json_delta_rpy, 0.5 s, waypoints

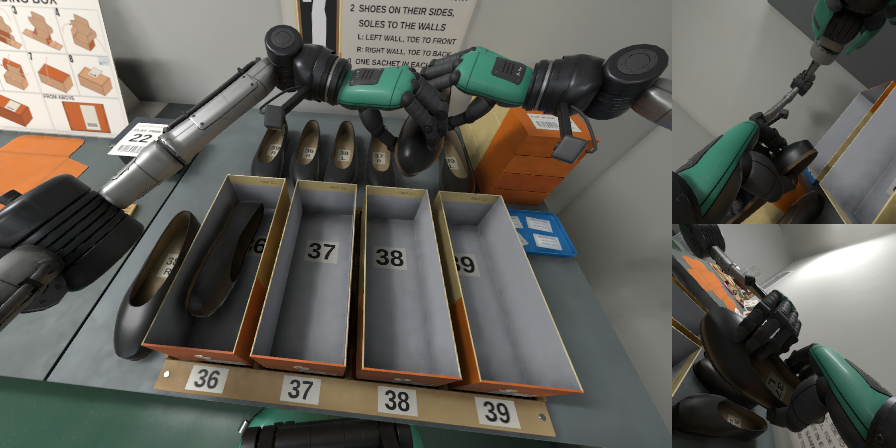R 569 -198 183, 52 40 -75, 23 78 58, 49, tips 15 11 125, 21 75 126, 4 74 125, -13 72 121, -28 70 109. L 484 -156 179, -16 -65 -74, 44 63 -64, 30, tips 16 -25 124, 22 -68 125, 4 -70 125, -13 -69 122, -28 -66 110. Base. Head -5 41. Camera 176 -7 407, 60 -6 -80, -8 -100 2

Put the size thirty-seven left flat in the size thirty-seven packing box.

{"right": {"position": {"x": -2.3, "y": -3.5, "z": 6.2}, "rotation": {"roll": -0.2, "pitch": 0.3, "yaw": 0.2}, "grip": 0.57, "thumb": {"thumb_x": -0.1, "thumb_y": -3.7, "thumb_z": 0.0}, "index": {"index_x": 0.1, "index_y": 3.8, "index_z": 0.1}, "middle": {"middle_x": -0.2, "middle_y": 3.4, "middle_z": 0.1}, "ring": {"ring_x": 0.0, "ring_y": 3.4, "ring_z": -0.3}, "little": {"little_x": 0.1, "little_y": 3.5, "little_z": 0.0}}, "left": {"position": {"x": 0.3, "y": 0.5, "z": 0.4}, "rotation": {"roll": 0.2, "pitch": 0.0, "yaw": 0.1}, "grip": 0.16, "thumb": {"thumb_x": 2.7, "thumb_y": -32.5, "thumb_z": -12.1}, "index": {"index_x": -1.1, "index_y": 20.5, "index_z": -6.9}, "middle": {"middle_x": 0.6, "middle_y": 9.8, "middle_z": -2.9}, "ring": {"ring_x": 0.4, "ring_y": 5.9, "ring_z": -1.5}, "little": {"little_x": 0.0, "little_y": 1.0, "little_z": 0.0}}, "base": {"forward": 0.1, "left": 0.0, "turn_left": 0.0}, "head": {"pan": 0.2, "tilt": -0.2}}
